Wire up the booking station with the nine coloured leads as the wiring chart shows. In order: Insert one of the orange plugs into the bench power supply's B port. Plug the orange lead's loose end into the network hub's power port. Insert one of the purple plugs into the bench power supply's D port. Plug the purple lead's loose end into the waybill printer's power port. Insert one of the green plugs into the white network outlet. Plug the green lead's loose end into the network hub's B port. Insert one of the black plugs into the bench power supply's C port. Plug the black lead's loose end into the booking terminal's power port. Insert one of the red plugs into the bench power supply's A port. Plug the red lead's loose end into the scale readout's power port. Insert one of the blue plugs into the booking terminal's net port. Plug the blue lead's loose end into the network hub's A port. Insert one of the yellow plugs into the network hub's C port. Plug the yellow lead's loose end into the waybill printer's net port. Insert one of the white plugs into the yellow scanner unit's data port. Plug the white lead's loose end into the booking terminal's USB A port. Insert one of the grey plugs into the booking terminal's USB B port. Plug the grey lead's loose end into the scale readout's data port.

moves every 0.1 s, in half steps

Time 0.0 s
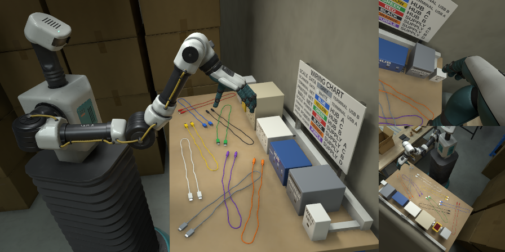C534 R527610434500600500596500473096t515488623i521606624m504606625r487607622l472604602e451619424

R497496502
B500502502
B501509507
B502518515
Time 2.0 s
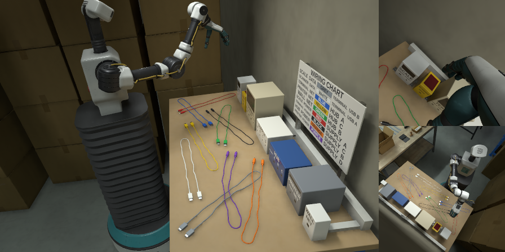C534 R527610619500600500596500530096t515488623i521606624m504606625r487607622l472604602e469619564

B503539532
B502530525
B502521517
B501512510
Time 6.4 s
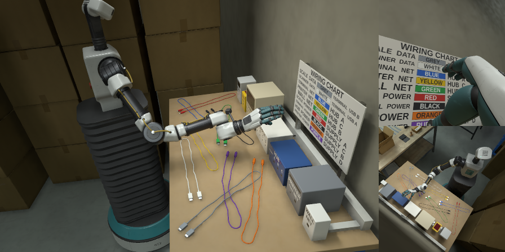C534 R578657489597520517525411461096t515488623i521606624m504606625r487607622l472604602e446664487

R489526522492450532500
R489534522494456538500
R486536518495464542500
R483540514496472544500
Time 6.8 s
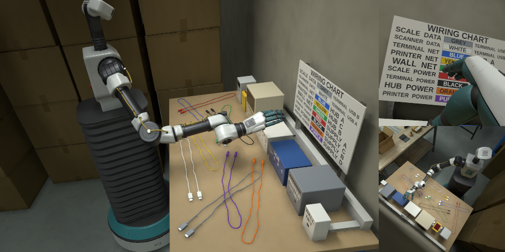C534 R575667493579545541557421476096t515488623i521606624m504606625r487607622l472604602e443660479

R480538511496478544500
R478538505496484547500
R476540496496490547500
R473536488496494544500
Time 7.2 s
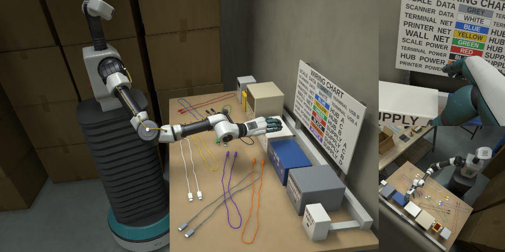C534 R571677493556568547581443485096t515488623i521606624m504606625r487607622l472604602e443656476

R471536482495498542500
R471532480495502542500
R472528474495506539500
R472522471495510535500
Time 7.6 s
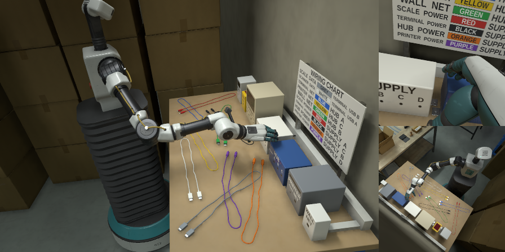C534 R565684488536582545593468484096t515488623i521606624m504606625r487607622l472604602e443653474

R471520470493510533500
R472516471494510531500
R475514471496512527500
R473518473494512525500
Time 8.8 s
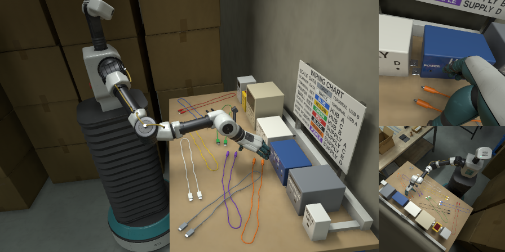C534 R554691475511593534595500469096t515488623i521606624m504606626r487606622l472604602e443649471

hold
hold
hold
hold
hold
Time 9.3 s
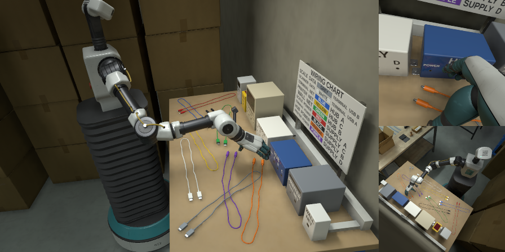C534 R554691475511593534595500469096t515488623i521606624m504606626r487606622l472604602e443649471

R495494504
R495492504
hold
R497494502
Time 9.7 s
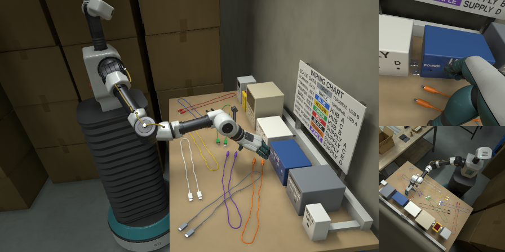C534 R553691475511593534595500469096t515488623i521606624m504606626r487606622l472604602e443649470

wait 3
Rm500498500
Ri498500500m500477497r500487501l500497502
Ri496500500m500454483r501461494l502476507
Ri495500500m502446460r502439468l506444494
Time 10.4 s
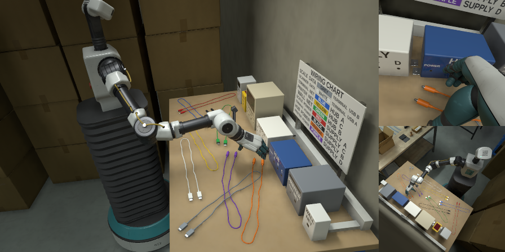C534 R553690475511593534595500469084t515488623i518606624m504569616r488578620l473589608e443649470

Rm503463455r503449451l507439465
Ri498500500m502484467r502476453l504462453
Rr501495475l501491467
Rl500500488
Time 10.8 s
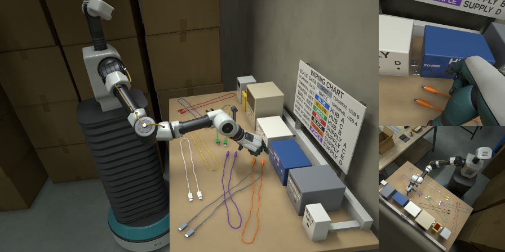C534 R553690475511593534595500469071t515488623i516605624m506543575r490540568l478538564e443649470

Rt500502501i499498501m500500499r500500497l501501495
R498504501t500511501i499489501
R497516502t500512501i500488501
R497532502t500513501i500488499
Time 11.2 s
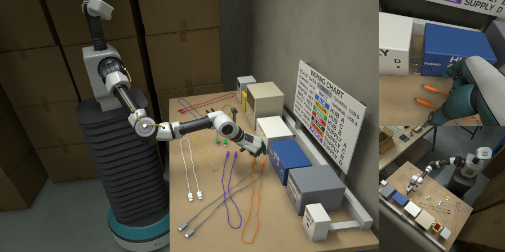C534 R553693475511593534595500469056t515498624i515594625m506543575r490540566l479539560e443650471

R497544502i500488489
R498542504i501486483
R498532501t500500497i501489485
R498516501t500504493i501491492
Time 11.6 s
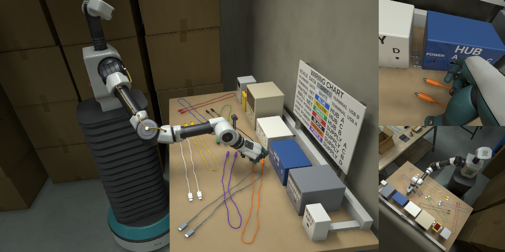C534 R554701475511593534595500469041t515504624i516577609m506543575r490540566l479539560e443654474

Rt500509486i501490498
Rt501511484i501495500
Rt501510488i501495500
Rt501510494i500496500
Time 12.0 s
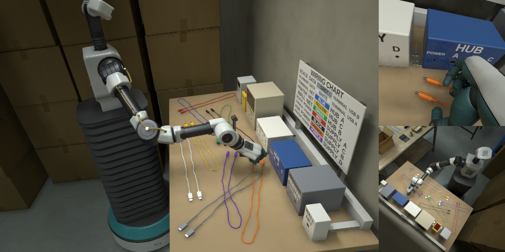C534 R553702475511593534595500469023t516518608i517569608m506543575r490540566l479539560e443655475

Rt501510498
Rt500502499i500499499
Rt500502499i501496498m500500498r500500499l500500498
Rt500502500i500499500m500500499r500501500l500500499
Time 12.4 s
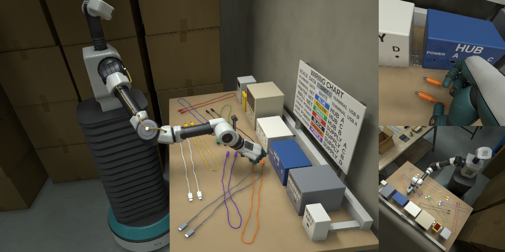C534 R553702475511593534595500469015t516524606i518565607m506543573r490540565l479539559e443655475

Rt501503500i500500501m500500501
Rt501501500i500500501m500500501r500500501l500500501
R499504506t501505498i501495498m500500499r500500499l500500499
R502516512500502500500t500502499i500498499m500501500r500499500l500500501
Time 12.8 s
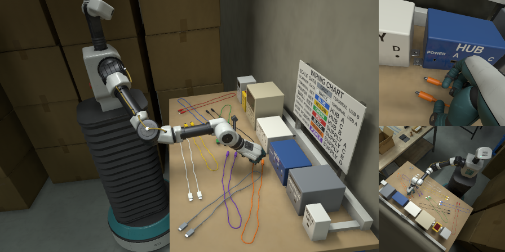C534 R554703476511593534595500469010t518528605i518563607m506543573r490540565l479539559e444655475

R505530522t500501500i500502500
R507542528t500499501i499504501m500500501r500500501
R507540525
R502530516
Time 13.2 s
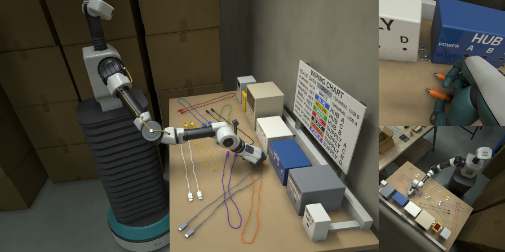C534 R555711480511593534595500468012t518528606i517566607m506544574r490540566l478539560e446660482

R496516508499502498500
R488508504
R485506504
R487504503
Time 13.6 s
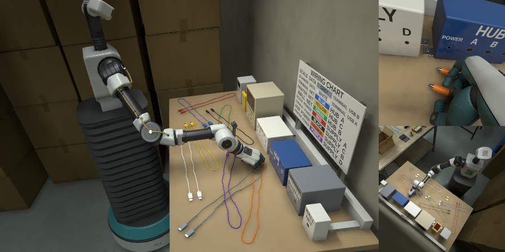C534 R554713481512593534594500467012t518528606i517566607m506543574r490540566l478539560e444662483

R491504505
R491504505
R492502503
hold
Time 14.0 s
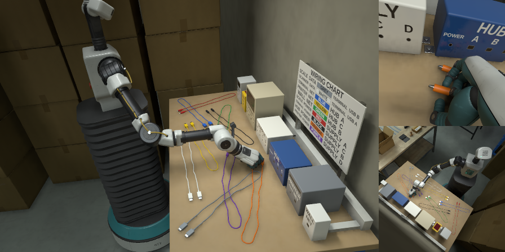C534 R553714481512593534594499467011t518529605i517566607m506543574r490540566l478539560e443662482

hold
Rt500503501i501496500
hold
Ri500496501
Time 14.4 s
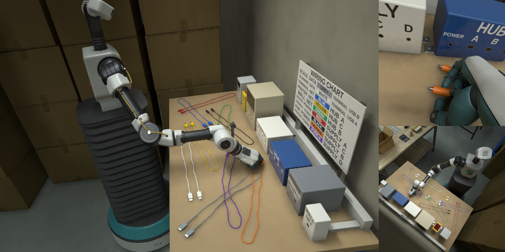C534 R552714481512593534594500467008t518530606i518563607m506543574r490540566l478539560e443662482

Rt499503501i500496501
Ri500495500
Rt499503500i500495500
Rt499498500i500495500
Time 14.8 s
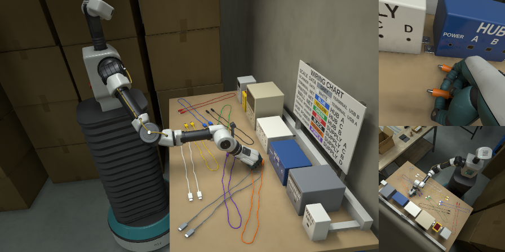C534 R553714481512593534594499467003t518533606i518559608m506543574r490540566l478539560e443662482

Rt499498500i500499500
Rt500503498i501496497m500500499r500500499l500500499
Rt501509497i502493496m500500497r500500497l501500497
Rt501512495i502491495
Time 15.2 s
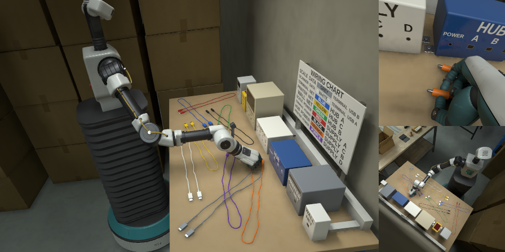C534 R553714481512593534594500467001t518533605i519557607m506543572r490540564l479539558e443662482

Rm500500497r500500497l501501497
Rt500511495i501490495m500500497r500500497l501500497
Rm500500497r500500497l501500498
Rm500500497r500500497l500500498
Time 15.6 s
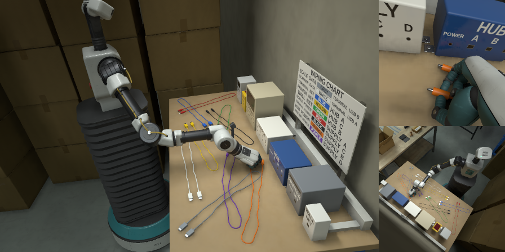C534 R552714481512593534594500467001t519534605i519556607m506543569r490540561l479539555e443662482

Rm500500497r500500497l500500498
R500494503
R500482503m500500497r500501498l500501498
R498462507501504502500t500509496i501491496m500500497r500501498
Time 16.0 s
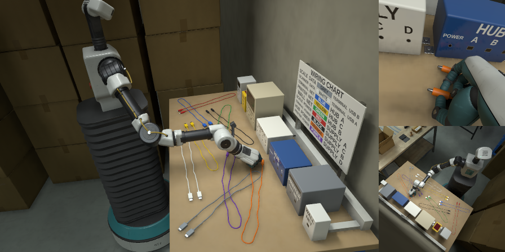C534 R553714481512593534594500467001t518534606i519556607m506544566r491540558l479540553e443662481

R493440513501510502500t500505498i501495498l500501498
R486438527501520504500t500504498i501496498m500501498r499501499l500501499
R480446542499536506500t500505498i501495498l500501499
R477462554501546507500t500506497i501493497m500501499r499501499
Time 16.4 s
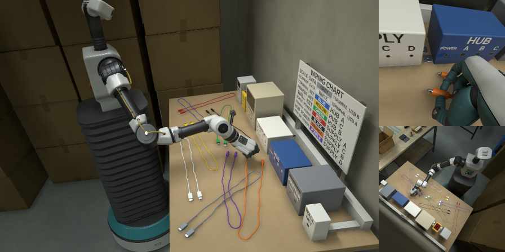C534 R550702487515594531587503450001t518534606i519557608m506544563r490541557l478541551e440661479

R476472560503550508500t500507496i501492496r500502499
R478478559503550508500t501508496i502491495
R476478560503552508500t501510495i502490494
R476478560503552508500i502489494
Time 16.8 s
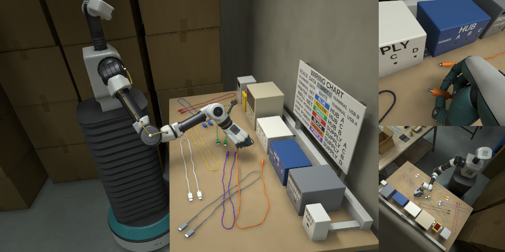C534 R546698498522594527563508423001t518534606i519556608m506545562r490543556l478541551e441670490

R476478560505552506500t501511494
R476478560505550506500t501512494i502489494
R476478560506550508500
R476480557508548507500
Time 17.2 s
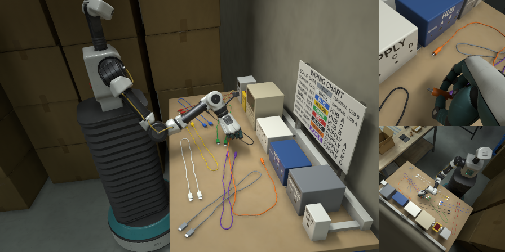C534 R541694510527594523532514406001t518534606i519556608m506545562r490543556l478541551e445676509

R478482553507544505500
R480486546505538503500
R486488537502528503500
R490490523501518502500t501510495i502490495
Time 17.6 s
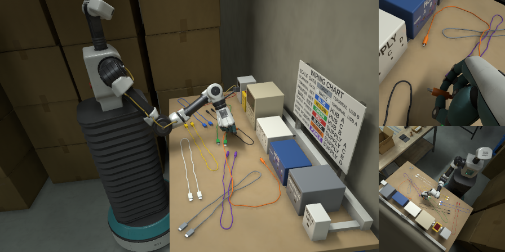C534 R538691518530594519508517402001t518534606i519556608m506545562r490543556l478541551e449677523

R495492509501508502500t500507497i501494497
R497496502t501505498i501495498
hold
hold
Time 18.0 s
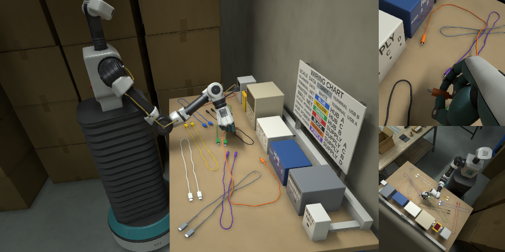C534 R538691518530594519506518402001t518534606i519557608m506545562r490543556l478541551e450676525

Ri501494497
hold
B500499501
B499497502
B498495504
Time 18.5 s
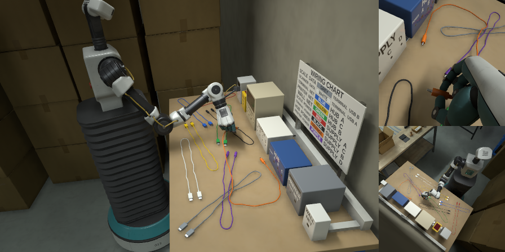C534 R538691518530594519507517402002t518534606i519557608m506545562r490543556l478541551e450676524

hold
hold
hold
hold
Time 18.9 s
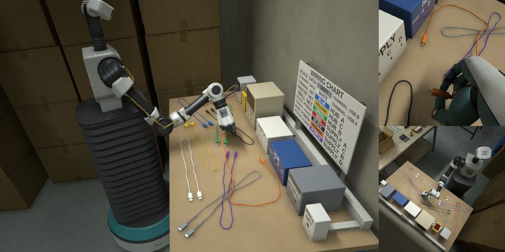C534 R539691518530594519507518402002t518534606i519557608m506545562r490543556l478541551e450676524

R510504503
R523514500
R537522501
R543526506
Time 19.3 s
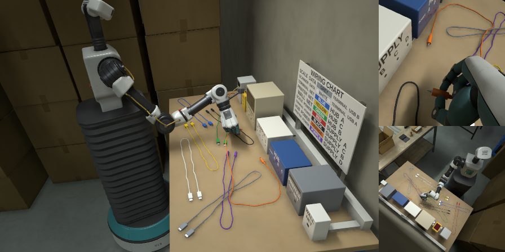C534 R544695518530594519507518402002t518534606i519557608m506545562r490543556l478541551e452675525

R539522507t500506497
R528516506t500508496i501492496
R514506504t501509496i502491495
Rt500506498i501494497
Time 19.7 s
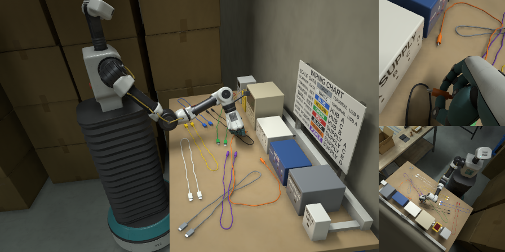C534 R550699519530594519507518402001t518534606i519556608m506545562r490543556l478541551e456672528

R497496500
Rt501506497
hold
hold
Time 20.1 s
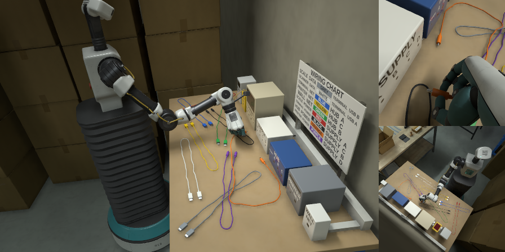C534 R550699519530594519507518402002t518534607i518556608m506545562r490543556l478541551e456672528

hold
hold
hold
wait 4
R516506500500504497500
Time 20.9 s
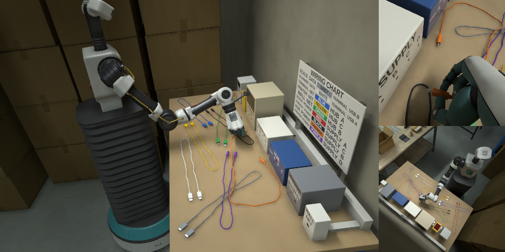C534 R550699519530594519507518402002t518534606i518556608m506545562r490543556l478541551e456672528

R534518501499510496500
R549526504499512493500
R552526505499512493500t500507497i501493496
R544520504501508494500t501508496i502492495
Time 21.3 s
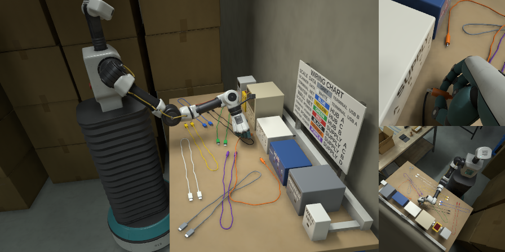C534 R559704519534592517501517402001t518534606i518556608m506545562r490543556l478541551e462667532

R531510501499506496500t501509496i502491495
R514502502t501511495i502490494
Rt501509496i501491495
Rt501506497i501495497
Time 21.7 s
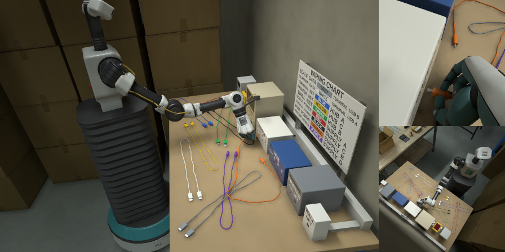C534 R563706519536592515499517401001t518534606i519556608m506545562r490543556l478541551e465663534

R497496500
hold
R500496500500500503500i501494497
R501494502499498506500
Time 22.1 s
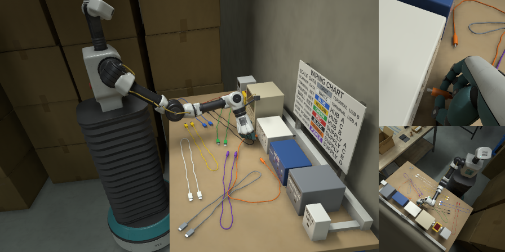C534 R564706519536592515498517401001t519534606i519557608m506545562r490543556l478541551e465663534

R504492502499498506500
R504494502
R506494501
R504496502
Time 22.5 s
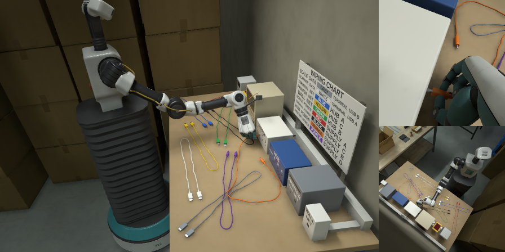C534 R565706519533593515499517401002t518534606i519557608m506545562r490543556l478541551e468660535

R507494502
R508496504
R507494502t501507497i501492496
Rt502509496i502491495
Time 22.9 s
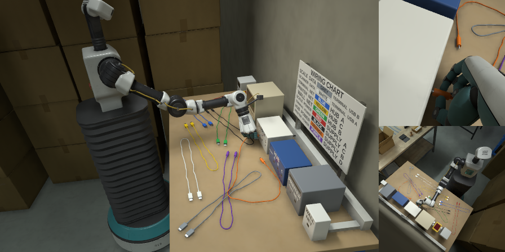C534 R566706519533593515499517401001t518534606i519557608m506545562r490543556l478541551e469658536

Rt502510496i502490495
Rt503511495i502489494
Rt503512494i502488493
R502496503t503515492i502487491m500500501
